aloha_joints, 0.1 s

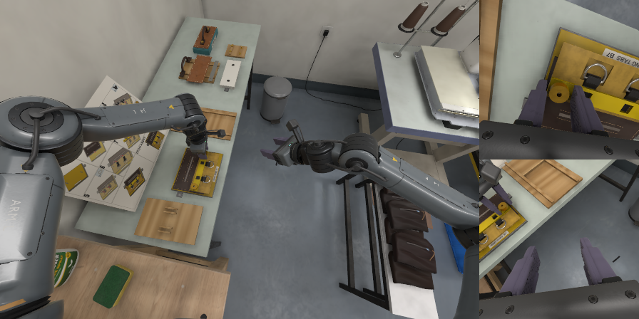R joints 61 52 -72 116 -44 -24 -93, 528 -99 981, 49 51 -71, 72 -70 0, 58. L joints 95 19 -127 78 -56 12 -120, 555 166 863, 1 0 -100, -100 1 -1, 35. Torso joints 439. Base. Camera 220 2 1549, 41 2 -91, 4 -100 0
[1.667, 0.332, -2.215, 1.357, -0.982, 0.207, -2.093, 0.37, 1.056, 0.909, -1.257, 2.021, -0.771, -0.414, -1.620, 0.61, 0.439, 0.000, 0.000, 0.000]

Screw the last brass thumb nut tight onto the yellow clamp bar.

[1.690, 0.341, -2.207, 1.376, -0.999, 0.215, -2.089, 0.37, 1.056, 0.908, -1.257, 2.020, -0.770, -0.414, -1.620, 0.61, 0.439, 0.000, 0.000, 0.000]
